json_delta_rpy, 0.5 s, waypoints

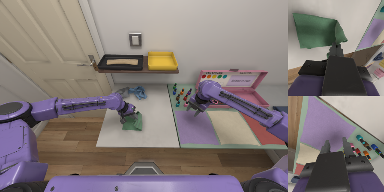R 447 -311 143, 0 0 -100, 77 64 0, 43. L 434 55 95, 0 -49 -87, -1 -87 49, 3. Base. Head 0 50. Camera 127 0 680, 64 0 -77, 0 -100 0

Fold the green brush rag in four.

{"right": {"position": {"x": -0.1, "y": 0.0, "z": 0.1}}, "left": {"position": {"x": 3.9, "y": 40.7, "z": -13.2}, "rotation": {"roll": -12.5, "pitch": 0.0, "yaw": -0.1}}, "base": {"forward": 0.2, "left": 0.0, "turn_left": 0.0}}
